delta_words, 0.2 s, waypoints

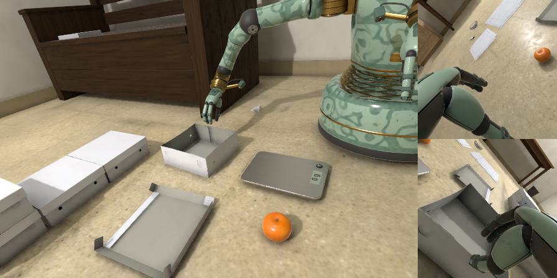R -29 352 806, -11 98 -16, -57 -20 -80, 31, tips 13 18 104, 18 61 105, 3 62 105. L 359 173 445, 0 100 0, 51 0 86, 81, tips 13 10 103, 18 -89 104, 3 -90 105. Camera 456, -6 47 88, 99 13 0

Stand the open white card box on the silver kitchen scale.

R right 1 down 23 close 8t500504500i500497500m500496500 L right 0 tipaway 0
